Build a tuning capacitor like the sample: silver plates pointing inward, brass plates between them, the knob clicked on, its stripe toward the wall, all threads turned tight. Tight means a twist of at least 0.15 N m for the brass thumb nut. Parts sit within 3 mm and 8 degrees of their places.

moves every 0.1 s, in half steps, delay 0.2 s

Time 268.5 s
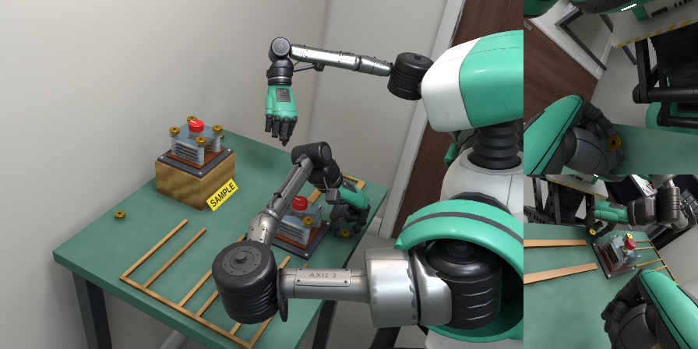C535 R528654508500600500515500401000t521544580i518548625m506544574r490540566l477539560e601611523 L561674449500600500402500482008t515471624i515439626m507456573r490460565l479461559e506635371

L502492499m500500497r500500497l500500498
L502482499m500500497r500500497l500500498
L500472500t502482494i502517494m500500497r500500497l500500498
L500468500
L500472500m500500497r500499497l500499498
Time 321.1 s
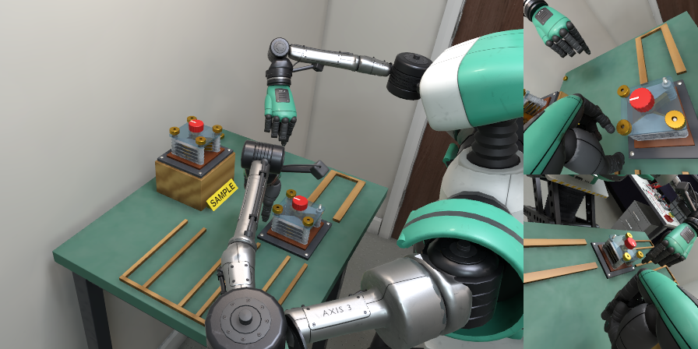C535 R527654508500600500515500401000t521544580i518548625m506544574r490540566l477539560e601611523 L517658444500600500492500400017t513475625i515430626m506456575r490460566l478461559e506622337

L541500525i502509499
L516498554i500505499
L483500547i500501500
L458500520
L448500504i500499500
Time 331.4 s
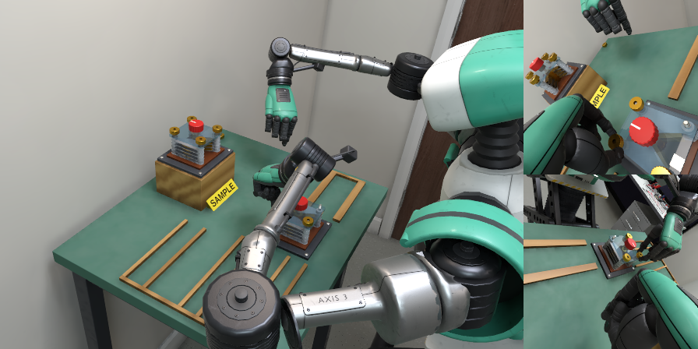C535 R528654508500600500515500401000t521544580i518548625m506544574r490540566l477539560e601611523 L521658447499600503540503409006t515469624i516439626m506456570r490460562l479460556e505622343

L502498499502560499500m500500497l500500498
L504498500502558499500t499470487m500500497r500499497l500500498
L504498500500544500500
L506498500500530500500t494470487m500500497l500499498
L506498500499522498500m500499498r499499498
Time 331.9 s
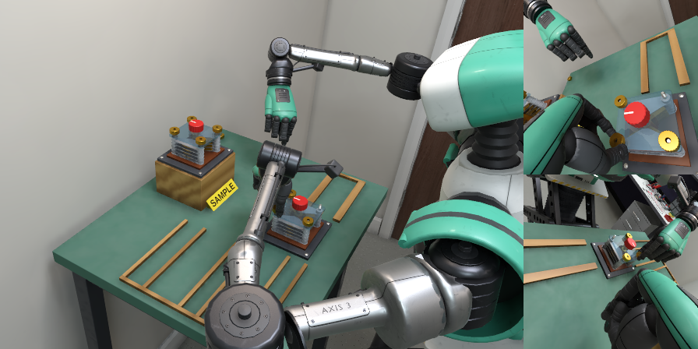C535 R527654508500600500515500401000t521544580i518548625m506544574r490540566l477539560e601611523 L520658448500600503493503400005t523468624i515439626m506456566r490459558l479460553e506623339

L508498499499522498500
L508498499500522500500t491470487i506532484m500499499r500499499l500499499
L508498499500522500500
L502498499500492500500
hold
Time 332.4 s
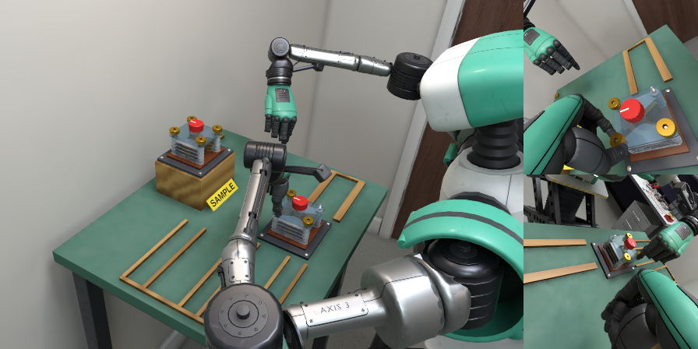C535 R527654508500600500515500401000t521544580i518548625m506544574r490540566l477539560e601611523 L520658448501600504475504403006t523468624i515439626m507455563r490458556l478458551e506624341

Lt489470487i506533484r499499500
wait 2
Lt494484495i503518494
Lt501500500i500501500r501500500
Lt500501500i500499500
Lt500501500i500499500
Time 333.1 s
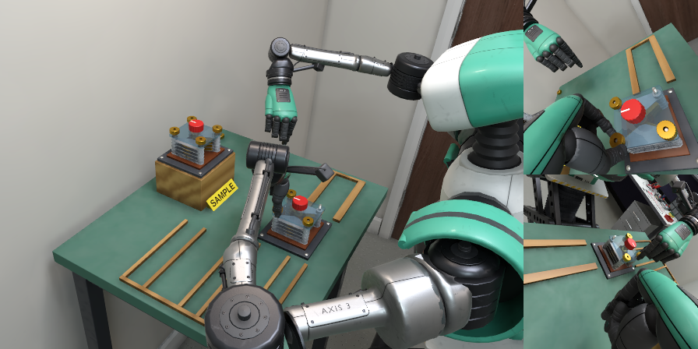C535 R528654508500600500515500401000t521544580i518548625m506544574r490540566l477539560e601611523 L520658448500600504482504402007t522469624i515438626m507455563r490457556l478458551e506624340

Lt499502499i500499499
Li500498499
Lt496507500i500493499m500502503r500502503l500502503
Lt495505500m500502505r500503504
Lt495503500i500496500m500501508r499502506l501502506
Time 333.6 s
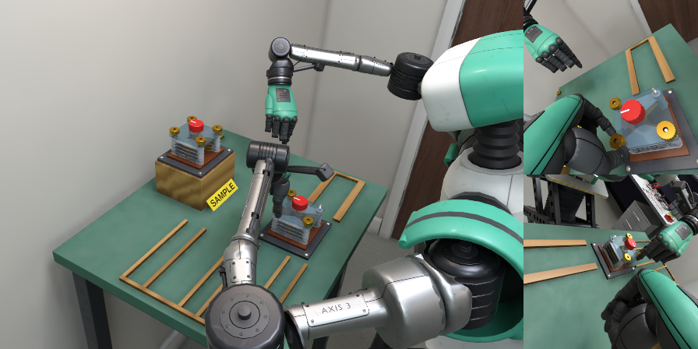C535 R528654508500600500515500401000t521544580i518548625m506544574r490540566l477539560e601611523 L520658448500600504482504402012t522472624i515435625m507455563r491457556l478458551e506624340

Lt496500500l500500504
Li500501500m500499506r500501503l500500502
Lm500500502r500500502l500500502
Lm500500502r500500502
Lr500500502
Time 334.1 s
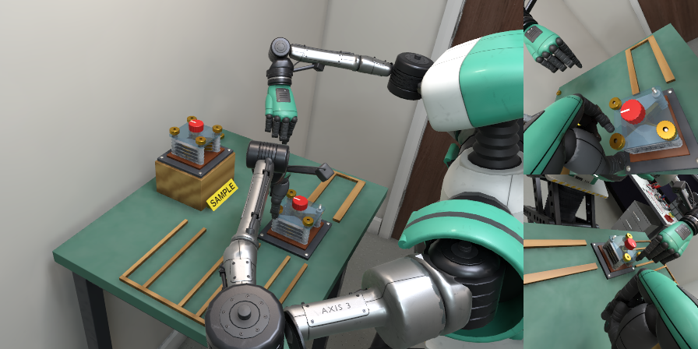C535 R528654508500600500515500401000t521544580i518548625m506544574r490540566l477539560e601611523 L520658448500600504482504402018t516476624i515430625m507457572r490461563l478460557e506624340

Lm500500501r500500502l500500501
L500492500
L500480500r500499501l500500501
L503470501500508500500
L504466505500522500500
L507472512498538501500l501501501
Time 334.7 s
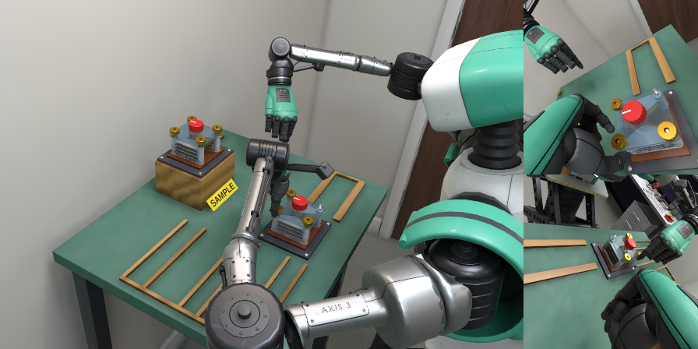C535 R528654508500600500515500401000t521544580i518548625m506544574r490540566l477539560e601611523 L520655448500600504479504402017t515476624i515430625m507457574r490460566l478460559e505623341

L511480519498550501500
L515488522497558499500
L515494524498560501500
L516496526498560501500e496500570
L516498526498560501500e500496573
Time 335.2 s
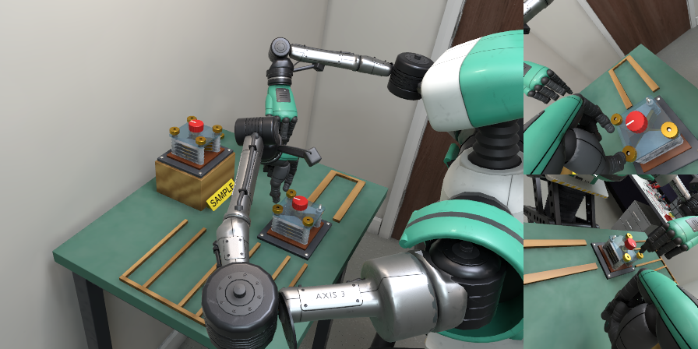C535 R528654508500600500515500401000t521544580i518548625m506544574r490540566l477539560e601611523 L523650452501600502443502418017t515476624i515430625m507457574r490460566l479461560e503623354

L518500525498560501500
L518504525501560502500
L516506526501556502500
L515506522499548503500
L513506517499536503500
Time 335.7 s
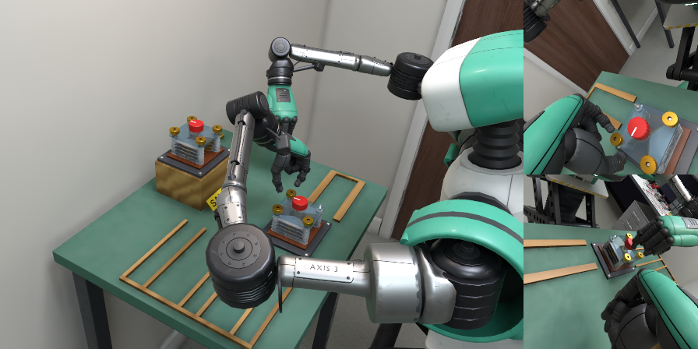C535 R528654508500600500515500401000t521544580i518548625m506544574r490540566l477539560e601611523 L527650459501600500409501459017t515476624i515430625m507457574r490460566l479461560e505623374

L509506512500524500500
L505504507500514500500
hold
hold
hold
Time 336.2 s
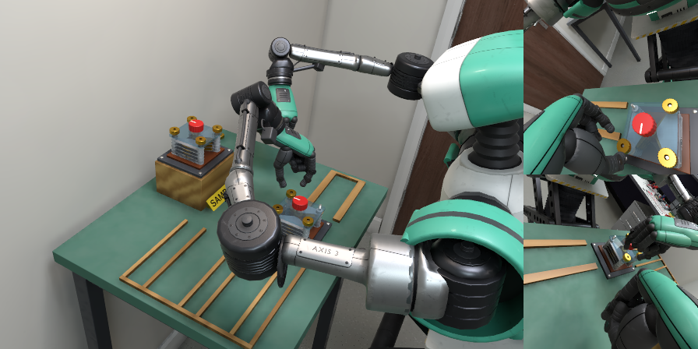C535 R528654508500600500515500401000t521544580i518548625m506544574r490540566l477539560e601611523 L530652462500600500401500484017t515476624i515430625m507457574r490460566l479461560e507623382

L500506500
L500512500
L501514497
L501514497
L500514500e498500494
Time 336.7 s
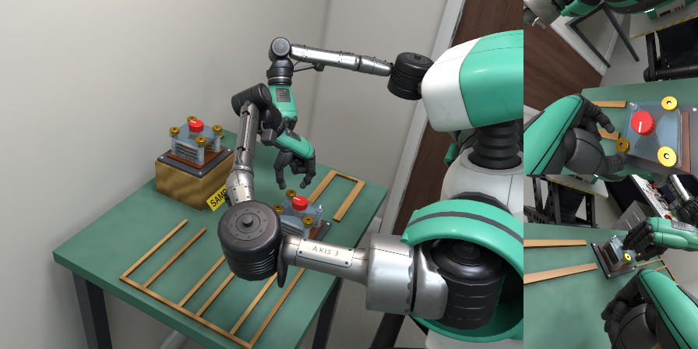C535 R528654508500600500515500401000t521544580i518548625m506544574r490540566l477539560e601611523 L530654462500600500401500483017t515476624i515430625m507457574r490460566l479461560e507624382

L500514500
L500514500502498499500
L502514499
hold
hold
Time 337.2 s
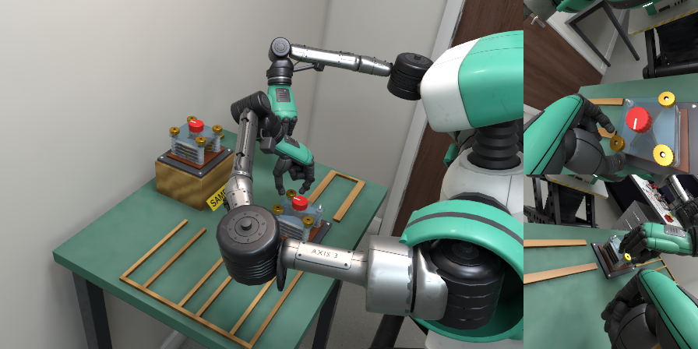C535 R528654508500600500515500401000t521544580i518548625m506544574r490540566l477539560e601611524 L530658462500600500402500483017t515476624i515430625m507457574r490460566l479461560e507626381

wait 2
L497500503
L479500519
L466500528
L481500505
L502500471
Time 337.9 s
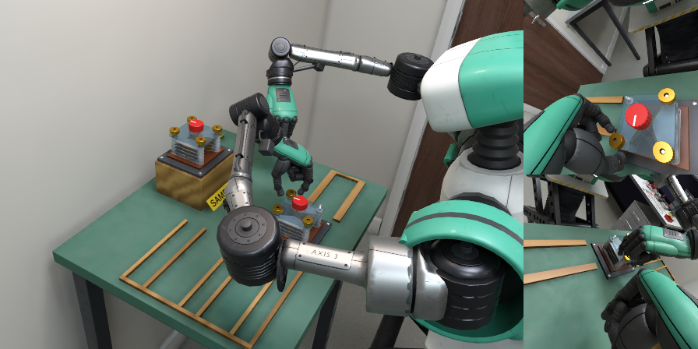C535 R528654508500600500515500401000t521544580i518548625m506544574r490540566l477539560e601611524 L526658465500600500402500482017t515476624i515430625m507457574r490460566l479461560e508625384

L509498450
L509498445
L530498467498500501500i502507499e494500472
L555500499e501498502
L540500528i500501500
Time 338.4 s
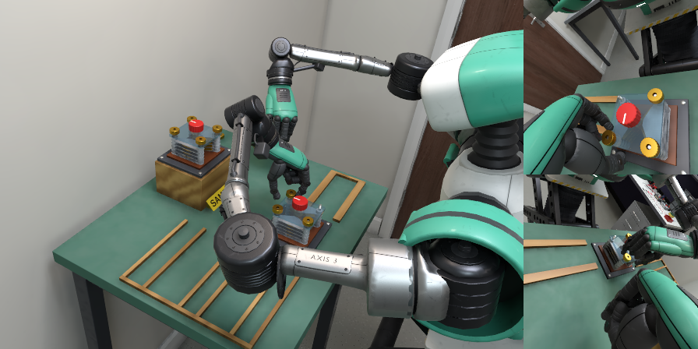C535 R527654508500600500515500401000t521544580i518548625m506544574r490540566l477539560e601611524 L529658456500600500402500482017t515476624i515430625m507457574r490460566l479461560e505627375

L508500544
L494500552
L492500548t492499500
L485500516503500497500t489498500
L478500482504502492500t486492499
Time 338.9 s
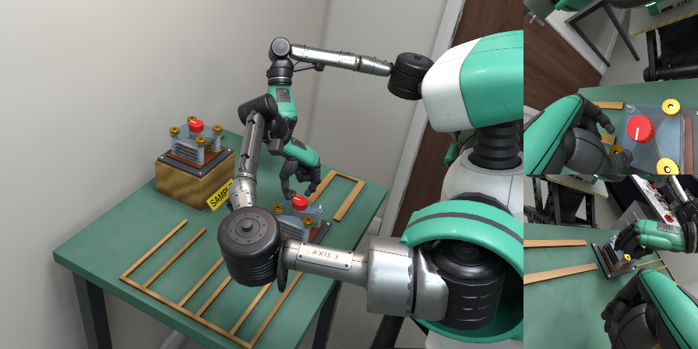C535 R527654507500600501515501401000t521544580i518548625m506544574r490540566l477539560e601611523 L533658464500600499402500482021t530480624i515431625m507457574r490460566l479461560e508626384

L481500473t492494499
L492498484t498498500
Lt501500500
Lt503501500
hold
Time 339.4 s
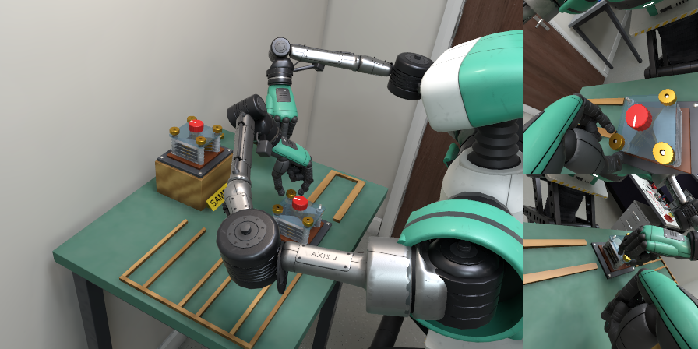C535 R528654508500600500515500401000t521544580i518548625m506544574r490540566l477539560e601611524 L529658462503600501402503483016t512475624i515431625m507457574r490460566l479461560e507627381

hold
L480498516500500504500
L467498527498500507500
L481498507e500484506
L504500471499498503500
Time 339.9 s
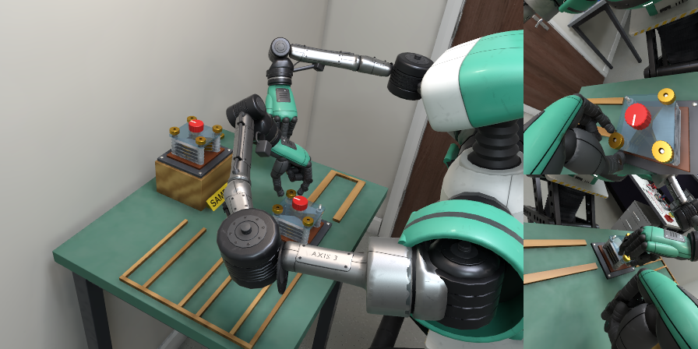C535 R528654508500600500515500401000t521544580i518548625m506544574r490540566l477539560e601611523 L526658464502600500402502483017t515475624i515430625m507457574r490460566l479461560e508626384

L510498447501484502500
L515500443500472500500
L536498471500466500500
L557498511500464500500i500503500
L536500538500464500500
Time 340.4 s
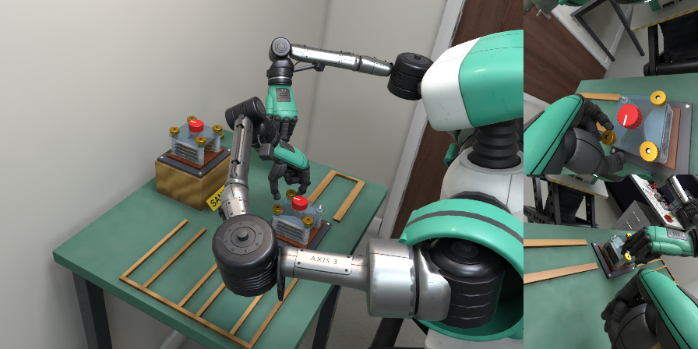C535 R528654508500600500515500401000t521544580i518548625m506544574r490540566l477539560e601611524 L528658457499600500405499469017t515475624i515430625m507457574r490460566l479461560e505627371

L496500546500464500500
L473500548502464499500
L471500543502464499500t494497500e501490508
L481500507503464497500t490493499e494494468
L494500466504466494500t495493499
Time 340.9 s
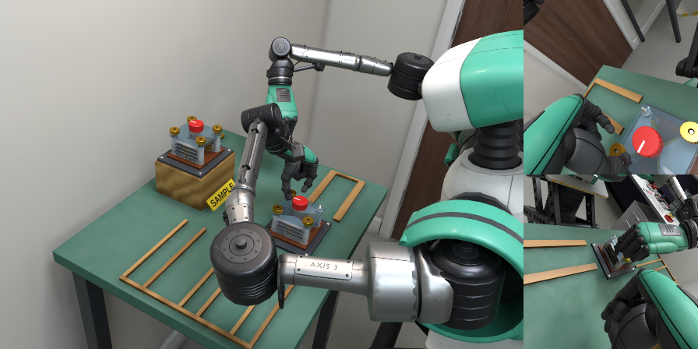C535 R527654508500600501515501401000t521544580i518548625m506544574r490540566l477539560e601611523 L530658466500600500420499440023t520482625i515431626m507457574r490460566l479461560e505626373

L500500461505478496500t499498500
L501498480t502499500
Lt503501500
hold
hold
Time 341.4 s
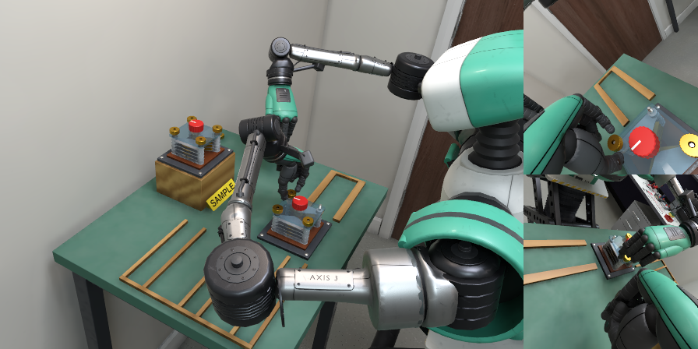C535 R528654508500600500515500401000t521544580i518548625m506544574r490540566l477539560e601610523 L529658462502600502433503426016t514475624i515431626m507457574r490460566l479461560e504626363

hold
hold
hold
L498500501
Lt500498500i500504500
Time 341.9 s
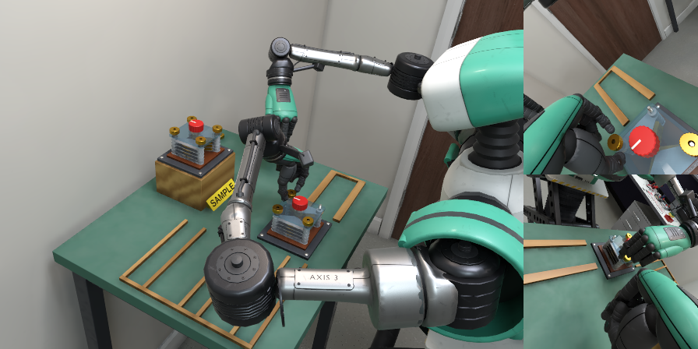C535 R528654508500600500515500401000t521544580i518548625m506544574r490540566l477539560e601610523 L529658462502600502433503426017t515476624i515431626m507457574r490460566l479461560e504626364

Lt500496500i500506500
Lt500496500i500506500
Lt500496500i500506500
Lt500496500i500501499
Lt500496500
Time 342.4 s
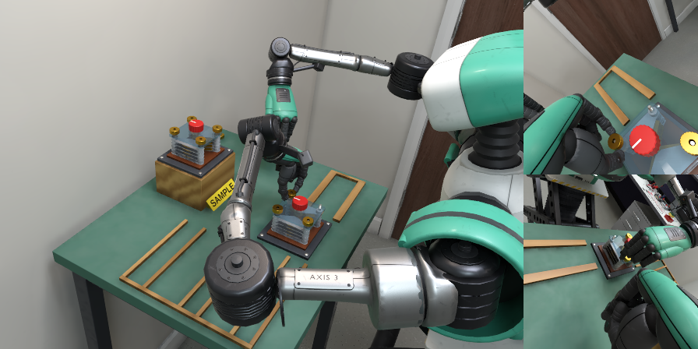C535 R528654508500600500515500401000t521544580i518548625m506544574r490540566l477539560e601610523 L529658462502600502433503426010t515472624i515436626m507457574r490460566l479461560e504627364

Lt501495499i502510498l500500499
L500500500t502483494i504522493m500500498r500500497l500500498
Lt503473489i506532487m500500497l501500497
Lt503471488i506533485m500500497r500500497
L501498497500504500500t503471488i506532485m500500497r500500497l501499497
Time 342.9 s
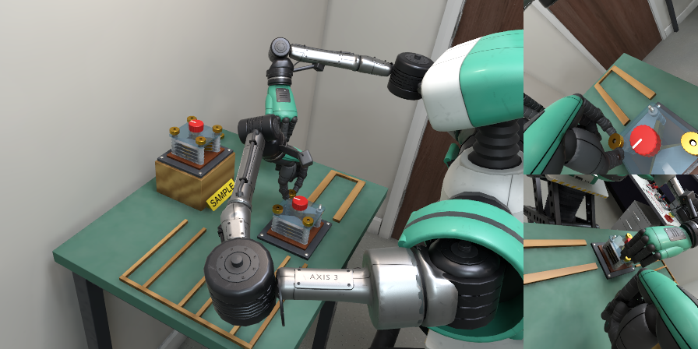C535 R528654508500600500515500401000t521544580i518548625m506544574r490540566l477539560e601611523 L529658462502600502433503426007t515469624i516438626m507457572r490460564l479461558e504627364

L501498497500524500500t504471488m500500497r500500497
L501500497500546500500t506472488m500500497r500500497l500500498
L501500497500558500500m500500497r500500497l500500498
L503498497500560500500
L504500494500560500500t502473489m500500497r500499497l500499498
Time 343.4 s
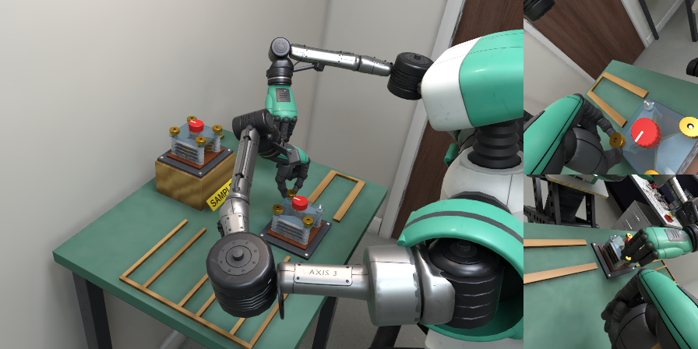C535 R528654508500600500515500401000t521544580i518548625m506544574r490540566l477539560e601610524 L528658463502600502416503446005t516467623i515439626m507456568r490460560l479461554e505628370

L506500493498558501500e512490553
L504498492498546501500t499473489m500500497l500499498e509488541
L502498495500532500500
L500500496499524498500m500499498r499499499l500499499
L501500497498520501500
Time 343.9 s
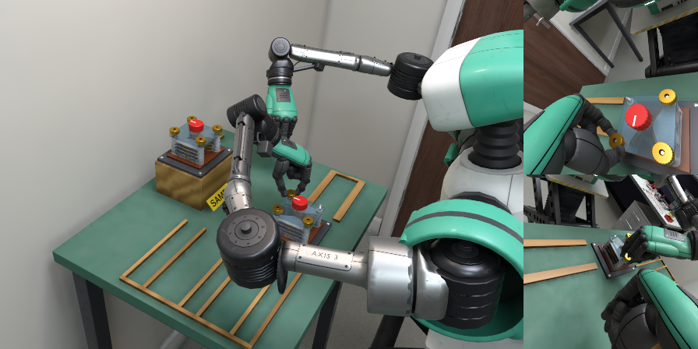C535 R528654508500600500515500401000t521544580i518548625m506544574r490540566l477539560e601611523 L529658463503600501401503486006t518468624i515439626m507456564r491459557l479459552e507626382

L501500497498520501500
L501498497500500500500t498472488r500498499
hold
hold
hold
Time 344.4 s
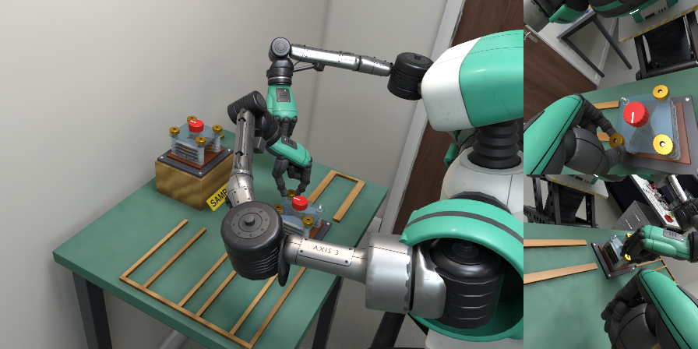C535 R528654508500600500515500401000t521544580i518548625m506544574r490540566l477539560e601611523 L529658463503600500400503493006t519468624i515439626m507455563r490457556l478458551e508626384

Lt496472488i506532484
Lt497475490i506529487
Lt498488496i502514495
Lt501500500i500499500
Lt500501500
Lt500502500i500499500
L500500500t500502500i500499500
L500500500t500503500i500497500
Lt498506500i500493499m500501505r500502503l500501501
